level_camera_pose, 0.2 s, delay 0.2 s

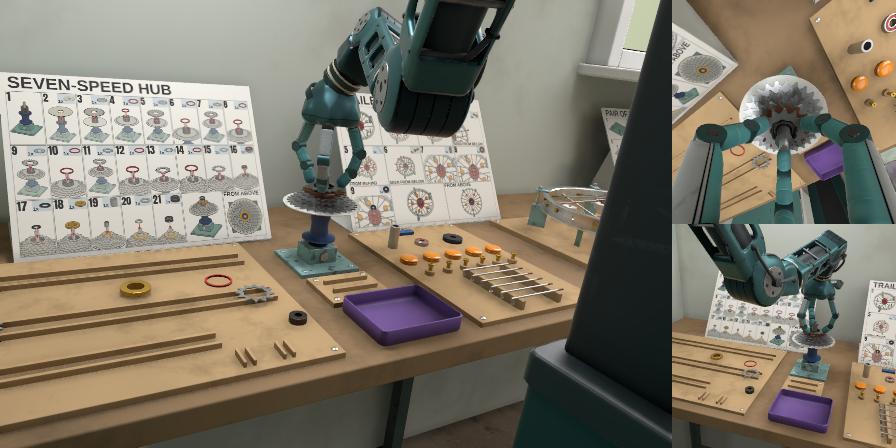R 7 225 900, 0 100 0, 82 0 -57, 44, tips 0 -29 151, 27 16 152, -27 15 152. Base. Camera 367, 4 32 95, 99 -11 0
R502556475500600500582500443044t500500500i500500500m500500500 B500500500

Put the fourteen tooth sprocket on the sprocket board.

R502548475500600500582500443029t500508497i487492495m513493495
